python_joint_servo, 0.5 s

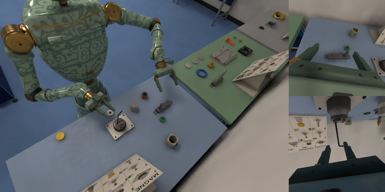R joints 13 19 -43 121 -16 -53 51, 490 -55 143, 94 30 -15, -32 93 -16, 42. L joints 43 68 -50 117 45 -54 -115, 553 321 160, 82 -12 -56, -15 -99 0, 110. Torso joints 369. Base. Camera 846 -204 855, -38 42 -82, 63 77 10
right.servo_j([0.218, 0.339, -0.753, 2.120, -0.286, -0.920, 0.890])
right.gripper.move(0.042)
left.servo_j([0.748, 1.182, -0.864, 2.047, 0.777, -0.949, -2.006])
left.gripper.move(0.110)
torso.move(0.369)
base.move(0.000, 0.000, 0.000)

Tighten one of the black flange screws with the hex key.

right.servo_j([0.585, 0.267, -0.750, 2.154, 0.667, -1.839, 0.500])
right.gripper.move(0.051)
left.servo_j([0.749, 1.183, -0.864, 2.047, 0.778, -0.950, -2.006])
